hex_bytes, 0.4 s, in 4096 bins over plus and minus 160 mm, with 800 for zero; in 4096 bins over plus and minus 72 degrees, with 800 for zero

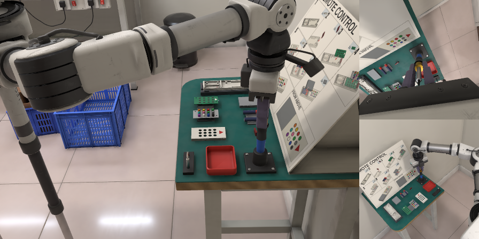R 139 444 617, 0 100 0, -29 0 -96, 19. Base. Camera 570, -4 58 82, 100 7 0

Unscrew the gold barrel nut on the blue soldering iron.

8008017F08017F9300FFF800800800
